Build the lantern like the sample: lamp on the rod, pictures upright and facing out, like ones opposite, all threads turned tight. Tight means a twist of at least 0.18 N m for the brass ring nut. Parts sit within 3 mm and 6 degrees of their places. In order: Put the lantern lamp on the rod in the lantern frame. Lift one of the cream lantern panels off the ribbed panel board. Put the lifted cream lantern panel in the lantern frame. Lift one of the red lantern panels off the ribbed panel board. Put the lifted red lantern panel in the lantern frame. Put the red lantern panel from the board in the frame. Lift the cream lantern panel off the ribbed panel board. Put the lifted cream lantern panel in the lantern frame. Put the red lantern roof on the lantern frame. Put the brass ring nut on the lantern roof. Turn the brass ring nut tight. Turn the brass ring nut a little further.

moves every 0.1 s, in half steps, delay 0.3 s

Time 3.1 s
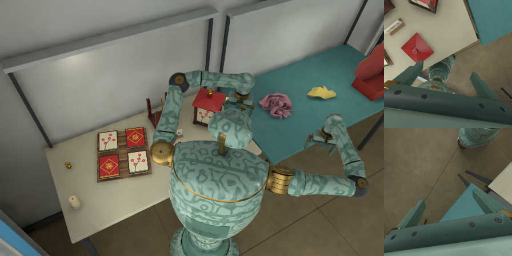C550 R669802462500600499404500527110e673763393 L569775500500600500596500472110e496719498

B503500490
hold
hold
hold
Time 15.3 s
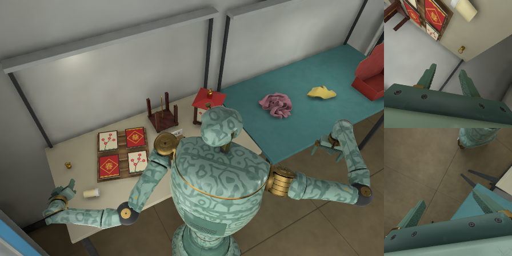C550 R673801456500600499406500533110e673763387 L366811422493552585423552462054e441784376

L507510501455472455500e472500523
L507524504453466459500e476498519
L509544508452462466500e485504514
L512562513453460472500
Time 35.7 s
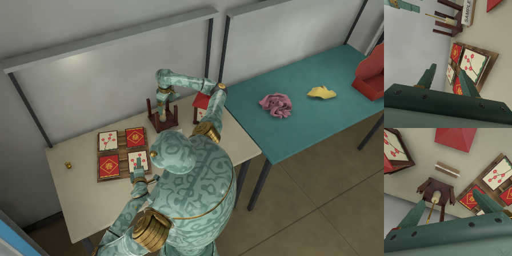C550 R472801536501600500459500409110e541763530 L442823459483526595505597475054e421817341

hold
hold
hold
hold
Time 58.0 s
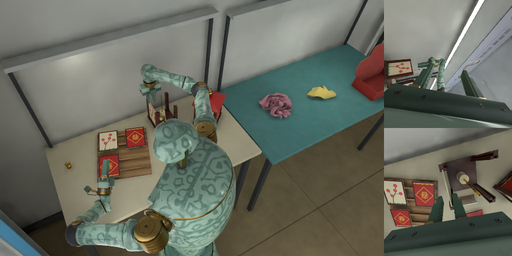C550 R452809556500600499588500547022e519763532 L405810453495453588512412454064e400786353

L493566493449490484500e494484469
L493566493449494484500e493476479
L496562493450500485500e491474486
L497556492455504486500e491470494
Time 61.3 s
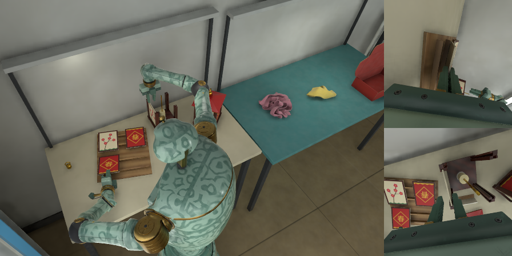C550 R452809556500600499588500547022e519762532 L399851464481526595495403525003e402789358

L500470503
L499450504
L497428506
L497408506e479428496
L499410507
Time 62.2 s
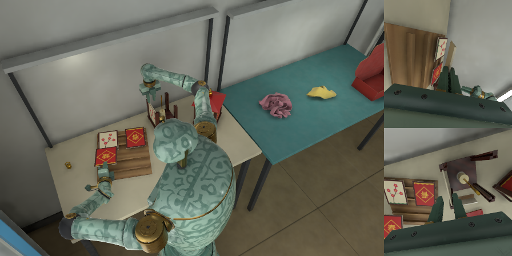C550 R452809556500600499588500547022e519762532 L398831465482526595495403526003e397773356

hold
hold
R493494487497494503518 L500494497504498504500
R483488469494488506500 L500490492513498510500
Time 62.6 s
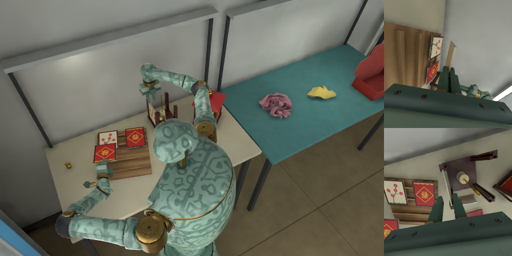C550 R452809556500600499588500547022e519762532 L398826466482526595495403525003e397769356

R465478444492478509500 L498482484523498517500
R452470423489470514500 L498474479531498525500
R444464406486466517500 L500468475539500532500
R439460396482462519500 L503466472543504533500
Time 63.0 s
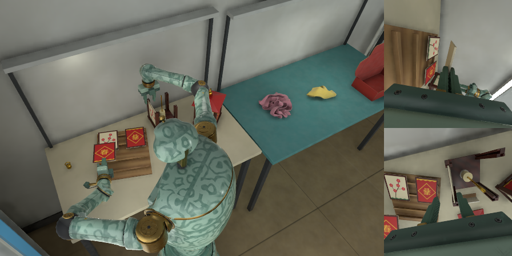C550 R448807550497600495583505555040e518762532 L398824464479517596501401517003e397773353

R437460393480460520500 L507466470543514533500e510536484
R437460390480460523500 L508466469540522533500
R439464390478460526500 L511468472534528531500
R444464389476460527500 L514472472529534528500
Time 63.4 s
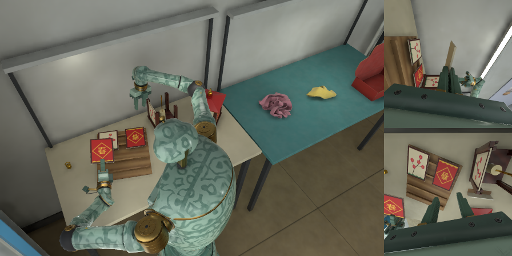C550 R437800532487598484567520571040e514762532 L397818460480487597521403492003e399782348

R446466389475462531500 L515476473522540527500
R449470389472462534500 L514478472516544527500
R455476394471464539500 L512482473510544524500
R464484403468466541500 L511484477506540520500
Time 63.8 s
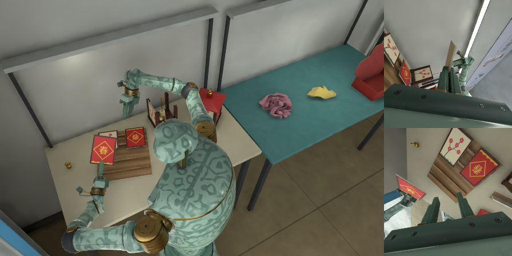C550 R424792509477591464538542582040e506764531 L399811454506463593535414463003e399785348

R481494422468472544500 L510488484503530514500
R496504441467476546500 L507492490502518510500
R514518466468482544500 L504494496500508506500
R524526487471488541500 L501496499
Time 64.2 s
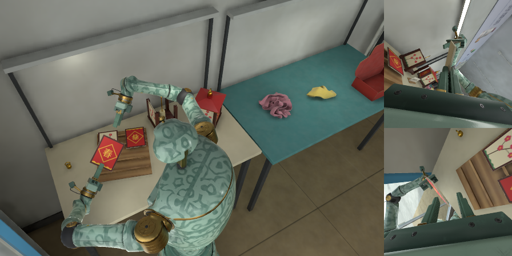C550 R415788486465569437497567574040e501775528 L402808448541460582534423446003e399782352

R525526500478492531500
R521518504486496520500e534542488
R511510503e515528490
Re504512496
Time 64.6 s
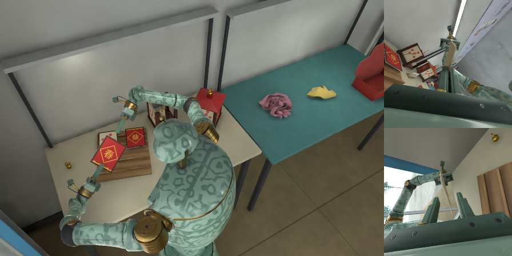C550 R418792481456543422470575559040e511788526 L402807447545462580534424445003e399781353

hold
hold
hold
hold
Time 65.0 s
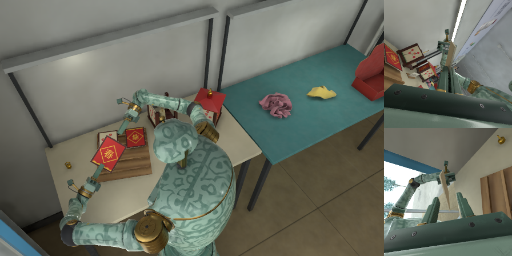C550 R420793482455540420466575556040e513792525 L402807447545461580534424444003e399781353

hold
R503500500 L503496500
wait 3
R500500492499498501500
R500502480e494516492
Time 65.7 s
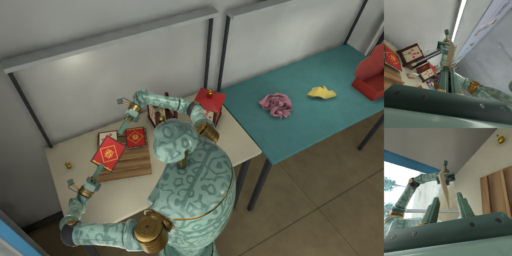C550 R420793482455540420467575557040e514792525 L402807447545461581534424445003e398781352

R498506467497498500500e490526485
R495510456e488528483
R491512455
R487514459
R484514462
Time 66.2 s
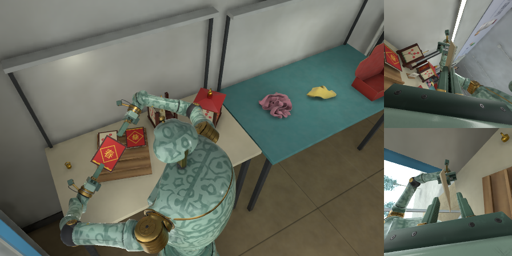C550 R420794478455538419465576555040e512795523 L402807447545461581534424445003e398781352

R485514466
R488510475
R491506483
hold
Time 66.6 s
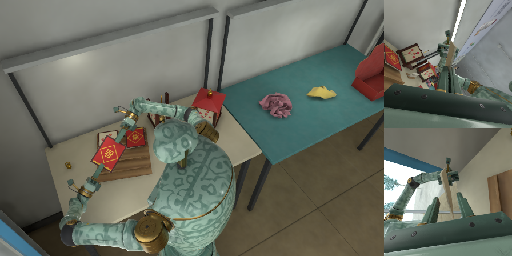C550 R416798469456538419465576555040e508800519 L402807447545461581534424445003e398781352

R500502497
hold
R501500499500500500460
R500498500
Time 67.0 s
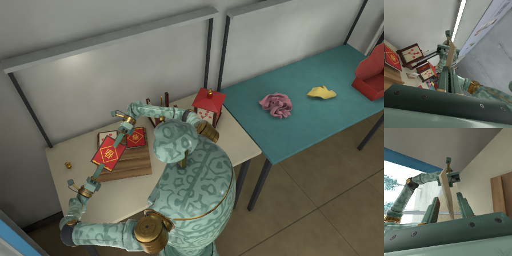C550 R415799466456538419465576555040e506801518 L402807447545461580534424444003e398781352

hold
hold
L500500500
hold
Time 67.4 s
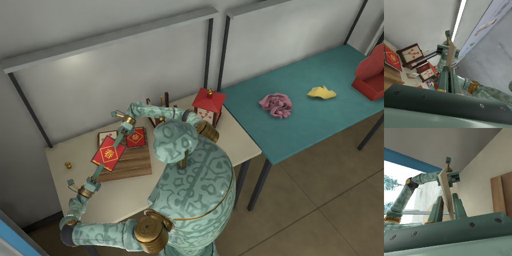C550 R415799465456538419466576555007e506801518 L402807447545461580534424444003e398781352

hold
L500500500500500500527
hold
L501498499
hold
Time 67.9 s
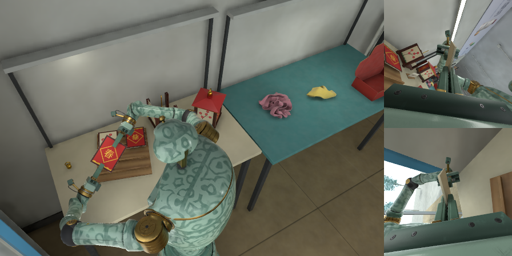C550 R414799466455538419466576555003e506801518 L402807447545461580534424444004e398781353

hold
hold
L494504489
L487512473
L478520456
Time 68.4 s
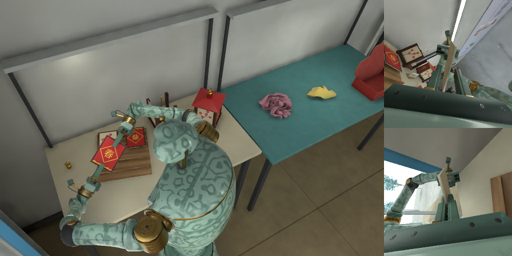C550 R414799466456538419466576555003e506801518 L402807447545461580534424444030e398781352

R503498500 L473524445
R507492513499502499500 L475522451
R512484531 L484516468e503508491
R522474558499506496500 L493508485
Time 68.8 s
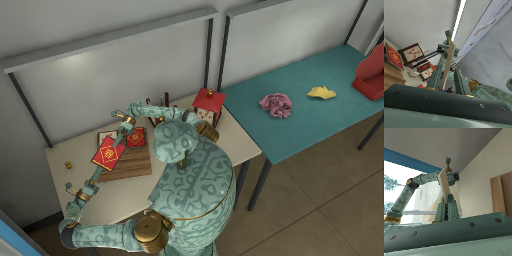C550 R414799466456538419466576555003e506801518 L399809442545461580534424444030e399782350

R529464582497510494500
R535460599496516490500
R538460607496522484500
R539464614493532479500e570436532
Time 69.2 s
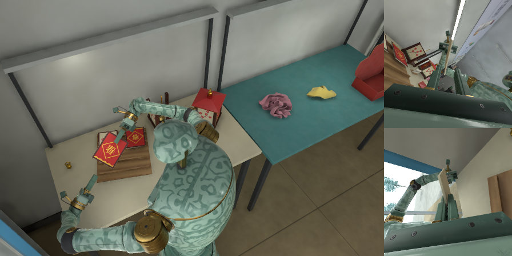C550 R418795474453538420469578555003e513796522 L395813435545461580534424444030e399784347

R540470617491540475500e575432526
R538478616491546469500e574430519
R537482614490552465500
R537488611488558463500
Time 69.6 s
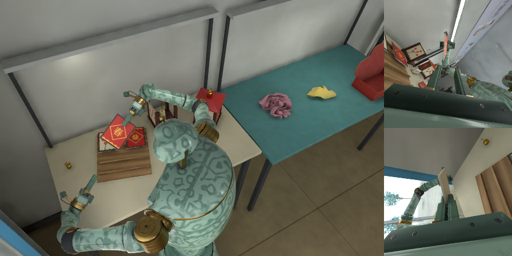C550 R426787497444542428490582556003e527784528 L395813435545461580534424444030e399784347

R537492606488560463500
R535494599488560461500
R532496590488560461500
R532500584488560461500
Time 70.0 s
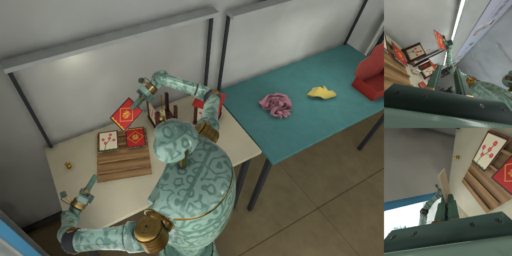C550 R433784518433551446527584547003e538772530 L395813435545461580534424444030e399784347

R532502582488560461500
R531504577487560459500
R531504572488560461500
R529506568490560459500
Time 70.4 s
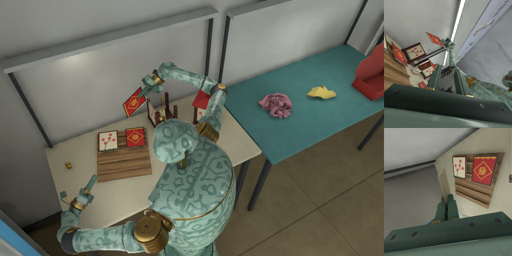C550 R440784538432567472565574518003e544763530 L395813435545461580534424444030e399784347

R529508562490560459500
R528510555488558461500
R529510553488560458500
R529510551488560458500
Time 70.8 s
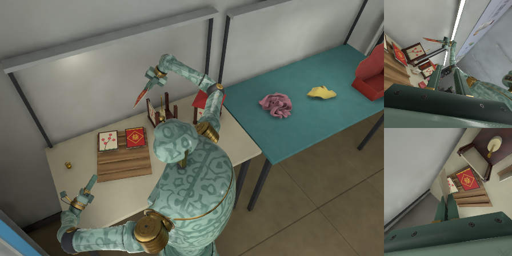C550 R447785554446584492583551478003e538764531 L395813435545461580534424444030e399784347

R527508546490558459500
R527506544490556462500
R524504538493550465500
R517502528495538473500
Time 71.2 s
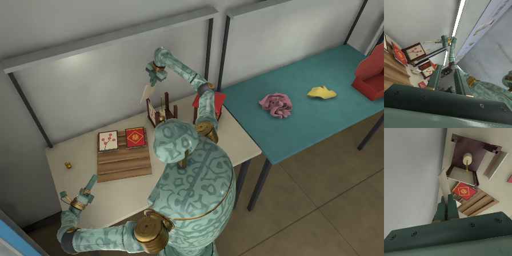C550 R455787568475597502572520434003e522763532 L395813435545461580534424444030e399784347

R512500517497522483500
R507498507498510490500
R501498501
hold
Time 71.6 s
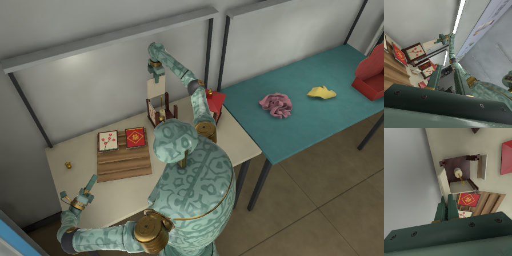C550 R459788575497600501549502413003e512759532 L395813435545461580534424444030e399784347

hold
hold
hold
R497502503
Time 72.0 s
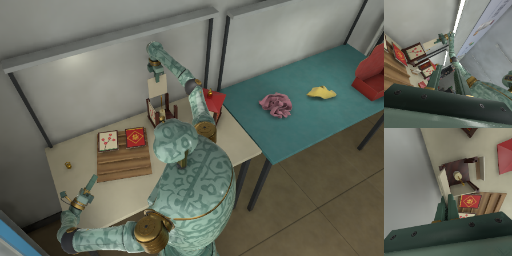C550 R460788576500600500547500412003e511758532 L395813435545461580534424444030e399784347

R493506507
R492512511497500500500
R492516511
R494516509
R500516503
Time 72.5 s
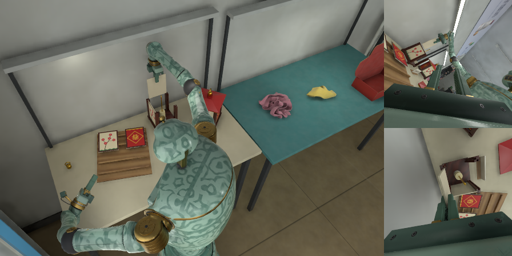C550 R459789577500600500547500412003e509759531 L395813435545461580534424444030e399784347

R501514499
R501516501
R503516503
hold
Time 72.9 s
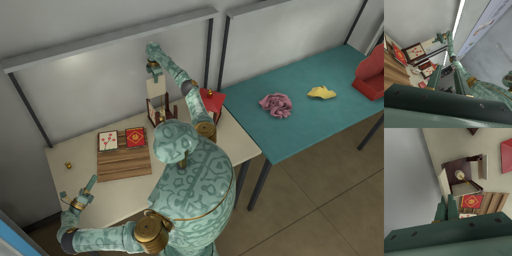C550 R458792578500600500547499412003e506759531 L395813435545461580534424444030e399784347

hold
hold
hold
hold
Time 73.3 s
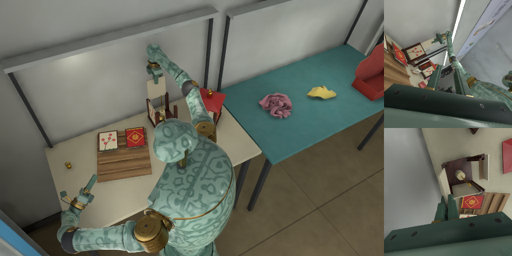C550 R458794579500600498547499412003e507761531 L395813435545461580534424444030e399784347

R500510500
R501524499
R501546499
R503566500
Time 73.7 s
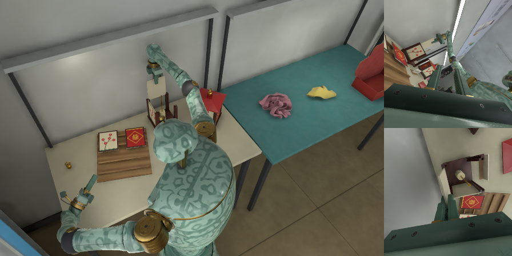C550 R458794578500600499547499412003e507761531 L395813435545461580534424444030e399784347

R500582500500498500500
R500590500
R501590499
R501582499
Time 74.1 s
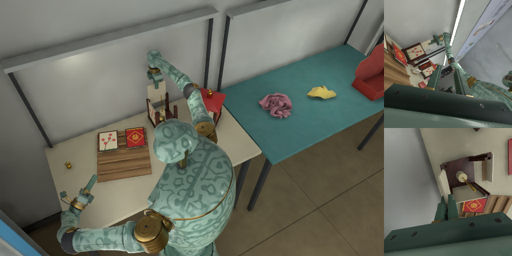C550 R458808578500600499548499412003e509767531 L395813435545461580534424444030e399784347

R501562499
R501544499
R500526500
R500514500
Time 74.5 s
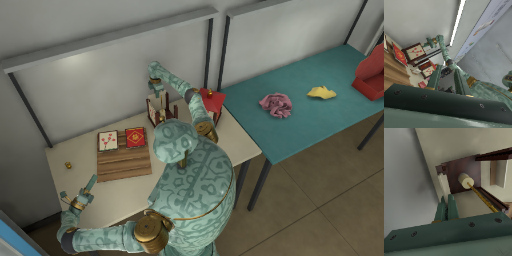C550 R458824578500600499548499412003e510773530 L395813435545461580534424444030e399784347

hold
hold
R501500499500500500519
hold
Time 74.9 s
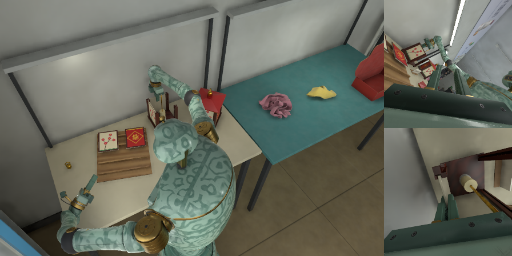C550 R458829578500600499548499412003e510776530 L395813435545461580534424444030e399784347

hold
hold
hold
hold
R500490500
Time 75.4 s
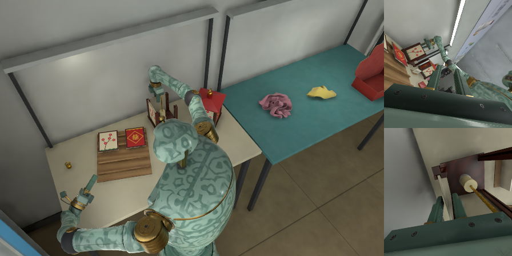C550 R458829578500600499548499412022e510776530 L395813435545461580534424444030e399784347

R500478500
R501454499
R503432497
R501412493
R503404486499496499500
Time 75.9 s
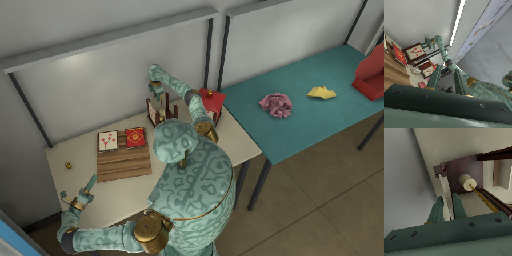C550 R458826578500600499548499412022e510775530 L395813435545461580534424444030e399784347

R505414463493488499500
R505434435487478496540
R506464402480464495540
R506484380476454493540
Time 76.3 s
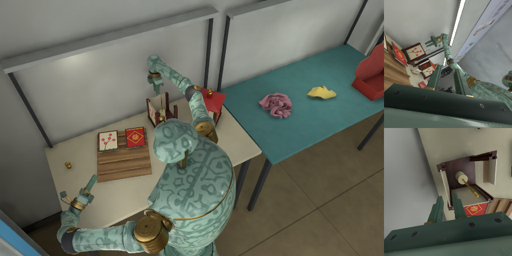C550 R458806575500600498551498414022e512767531 L395813435545461580534424444030e399784347

R508496368472448492500e530480504
R508500366472446492500e525472503
R507500364472448492500e513472501
R503502366470446490500e492476500
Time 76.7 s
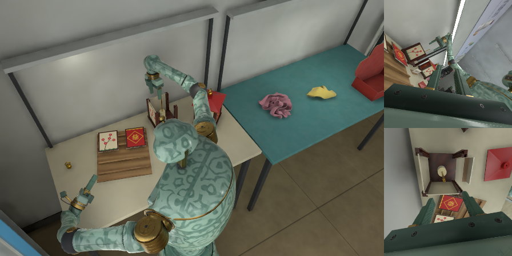C550 R459801555506599486571486431064e517765532 L395813435545461580534424444030e399784347

R493506376474444489500e466474498
R480510386479440488500e442458494
R463514394484434487500e409442484
R452522403489430486500e387434470
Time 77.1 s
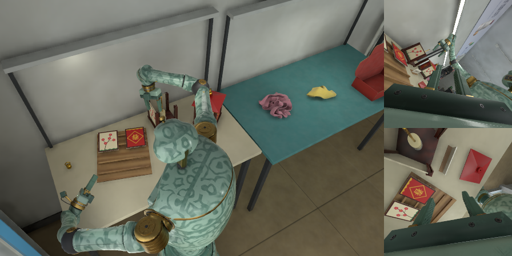C550 R459802524523593472591470473064e518758532 L395813435545461580534424444030e399784347

R447532428496430487500e381454459
R447544460504430490500e392492456
R450556493513432493500e410524460
R452566518520436494500e425542463
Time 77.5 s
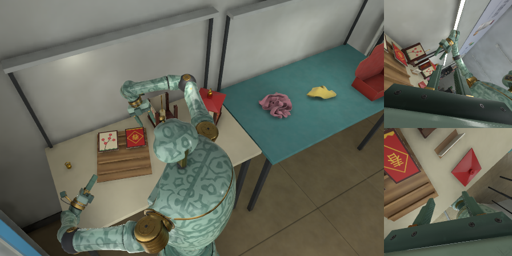C550 R451805506542588478591461516064e502749529 L395813435545461580534424444030e399784347

R458566526525438497500e446544470
R465558522527440498500
R475546512530442498500
R484538502531444497500
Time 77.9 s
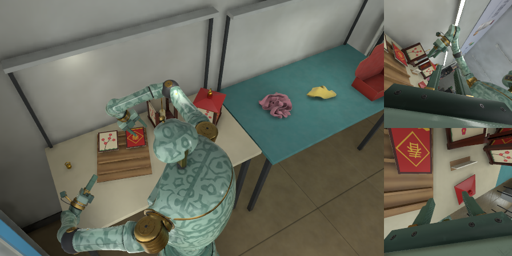C550 R440820507550585515568451554064e479754519 L395813435545461580534424444030e399784347

R491532494533444498500
R493528490533446498500
R493528487534446497500
R491526486534448497500
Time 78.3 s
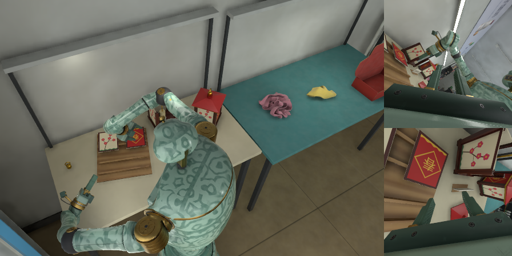C550 R436827508541578547544438565064e474759515 L395813435545461580534424444030e399784347

R491526486534448497500
R490524485534446497500
R491522483531450497500e474518469
R491522483530454495500e474516469
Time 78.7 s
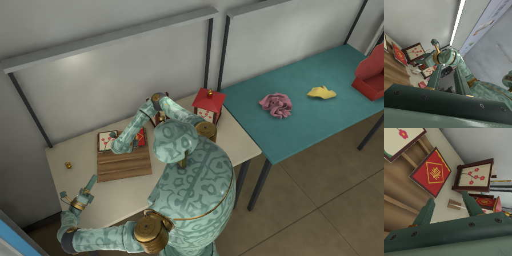C550 R434833506518562576518422560064e469764511 L395813435545461580534424444030e399784347

R493516487523464497500
R496510490516476498500
R499504496508486500500
hold
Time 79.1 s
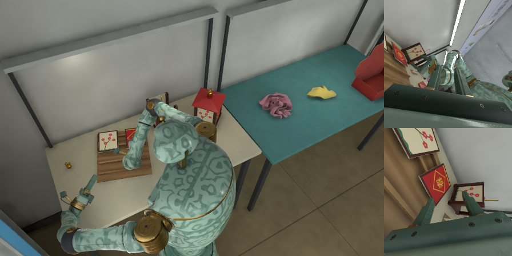C550 R432838503490544589496410543064e463768505 L395813435545461580534424444030e399784347

hold
R501500499
hold
R501508504
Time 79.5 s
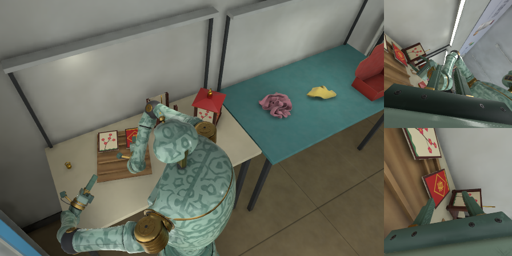C550 R432839502482539590492408538064e462770503 L395813435545461580534424444030e399784347

R502520513
R500538523499500499500
R498552531
R498552534499500499500
R498542534
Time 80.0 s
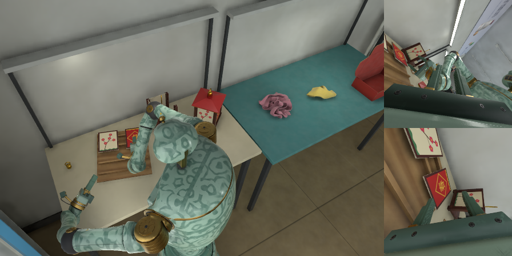C550 R432844505483539590492408539064e465774504 L395813435545461580534424444030e399784347

R496524530
R496510527
R497502520
R497500514
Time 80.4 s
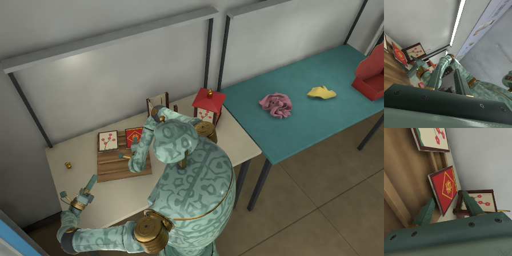C550 R431853512483540590492408539064e469782507 L395813435545461580534424444030e399784347

hold
R500500503
R501500501500500500460
R501500501500500500460
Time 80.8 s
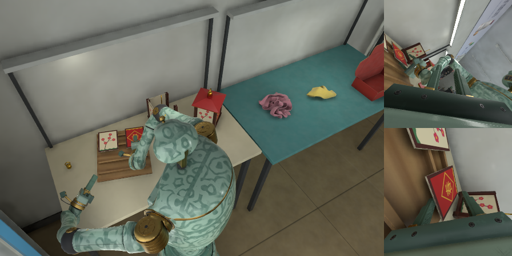C550 R431853515483540590492408539064e471781508 L395813435545461580534424444030e399784347

R501500501500500500460
R500498500500500500466
hold
hold
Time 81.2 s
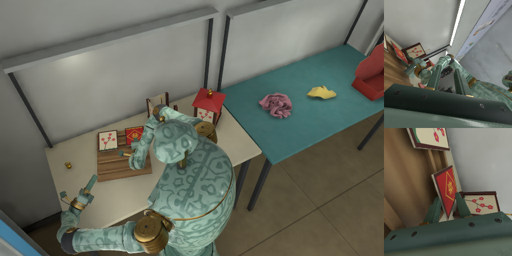C550 R431853515483540590492408539024e471781508 L395813435545461580534424444030e399784347

hold
R501498499
R500490500
R501476501
R500462503
